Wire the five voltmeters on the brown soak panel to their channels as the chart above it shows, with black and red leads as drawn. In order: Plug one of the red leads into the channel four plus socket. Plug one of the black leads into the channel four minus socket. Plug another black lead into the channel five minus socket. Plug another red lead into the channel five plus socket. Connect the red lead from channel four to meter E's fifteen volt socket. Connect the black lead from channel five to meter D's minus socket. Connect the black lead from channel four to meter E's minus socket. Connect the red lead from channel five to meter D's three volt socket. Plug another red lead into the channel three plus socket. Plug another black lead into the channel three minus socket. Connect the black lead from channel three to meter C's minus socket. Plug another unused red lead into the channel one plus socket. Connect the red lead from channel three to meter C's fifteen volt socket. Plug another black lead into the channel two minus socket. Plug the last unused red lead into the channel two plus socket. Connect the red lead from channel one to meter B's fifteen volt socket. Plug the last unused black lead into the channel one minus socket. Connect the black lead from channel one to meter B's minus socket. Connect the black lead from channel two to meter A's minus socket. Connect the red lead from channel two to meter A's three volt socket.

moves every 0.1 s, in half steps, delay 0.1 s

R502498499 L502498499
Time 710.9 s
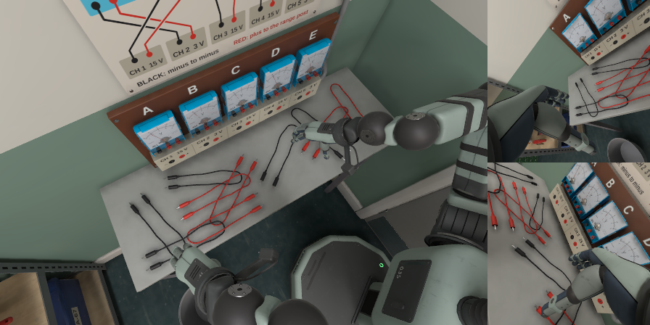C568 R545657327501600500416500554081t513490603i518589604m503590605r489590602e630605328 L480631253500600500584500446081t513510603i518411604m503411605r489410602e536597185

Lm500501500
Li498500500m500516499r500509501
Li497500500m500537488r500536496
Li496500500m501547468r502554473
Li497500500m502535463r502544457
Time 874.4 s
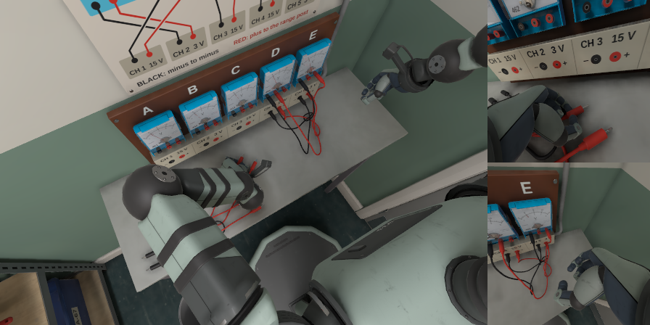C568 R573629347446582484539542582012t514522591i514557592m505536562r492533556e638536312 L496689329528581552588501452002t515473590i516453591m505464558r492465553e463597278

Li501506497m500500497r500500498
hold
hold
Lm500500498r500500498
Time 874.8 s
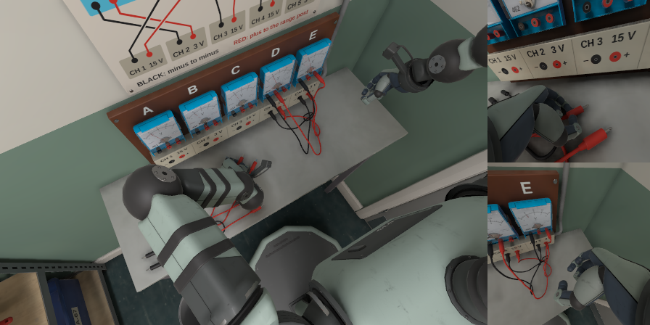C568 R573629347446582484539542582012t514522591i514557592m505536562r492533556e638536312 L496689329528581552588501452001t515472590i516453591m505464555r492465551e463597278

L505494497501498497500t501489495i502510494m500499499
L510476496500494493500t502484491i503515490m500499499r500500498
L516460499500486481500t502485492i503514491m500499499r500499498
L523458502500478467500t501490495i502510494r500499498
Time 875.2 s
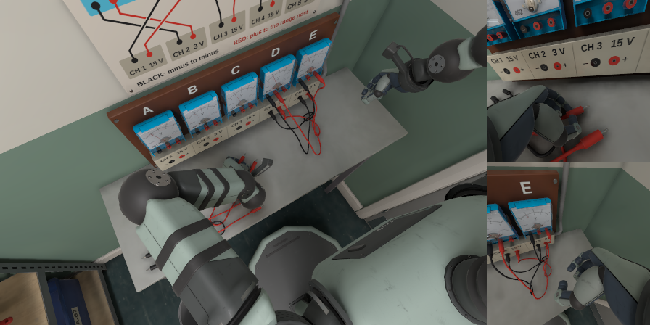C568 R573629347446582484539542582012t514522591i514557592m505536562r492533556e638536312 L497686329529580553589498455001t515472590i516453591m505463554r492465549e461598276

L524464504502470458500t501492497i501508496m500499499r500499498
L523472507500468455500
L523478507500468455500
L524482508500466455500
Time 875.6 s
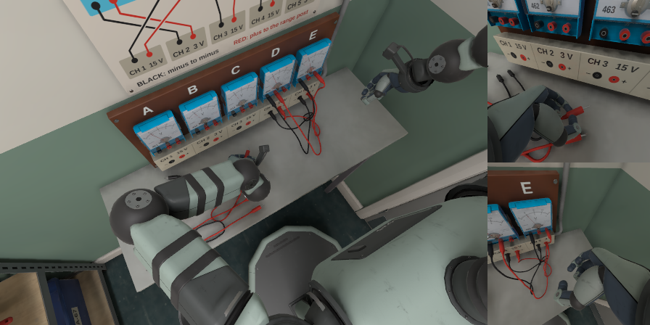C568 R573629347446582484539542582012t514522591i514557592m505536562r492533556e638536312 L502679331540569560592470474002t514472590i515453592m505462553r492464547e457604270

L524486508502466454500
L523488509502468454500
L521490511500468455500
L522490512500468455500
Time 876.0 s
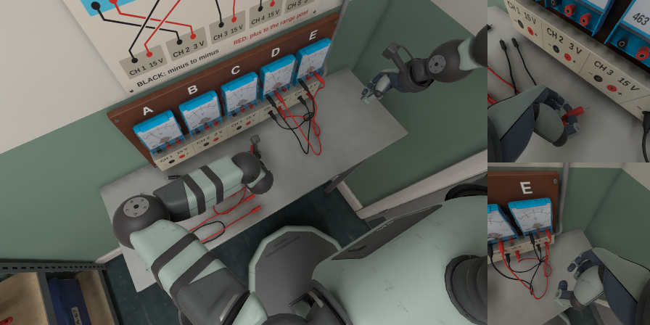C568 R573629347446582484539542582012t514522591i514557592m505536562r492533556e638536312 L507676334545554571580440495002t514472590i515453592m505462553r492464547e456607268

L521492515502468454500
L519494519502468454500
L514496526500468455500
L509498537500468455500e504528491
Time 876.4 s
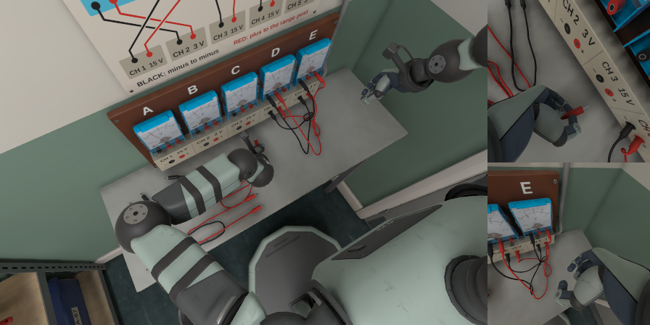C568 R573629347446582484539542582012t514522591i514557592m505536562r492533556e638536312 L511674338543539582555417511002t514472590i515453592m505462553r492464547e456611266

L501500542500474462500
L492502540501484478500
L490500530501494490500
L493500511501498497500
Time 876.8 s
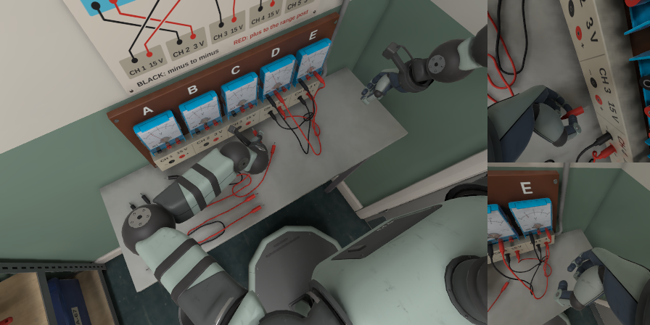C568 R572629347446582484539542582012t514522591i514557592m505536562r492533556e638536312 L511674347537531588533408518002t514472590i515453592m505462553r492464547e457615266

hold
hold
hold
hold
L497500502
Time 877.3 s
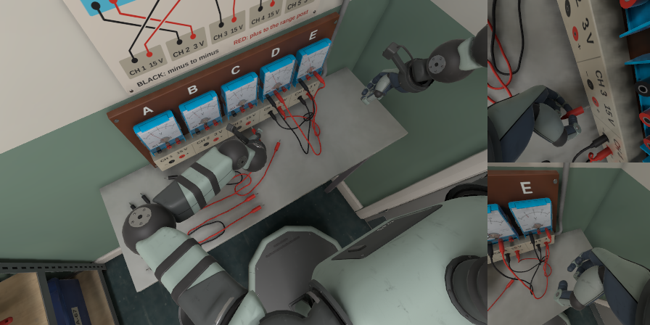C568 R573629347446582484539542582012t514522591i514557592m505536562r492533556e638536312 L510674348537530588533407518002t514472590i515453592m505462553r492464547e457615266

L493502507
L493500507
L495500503
hold
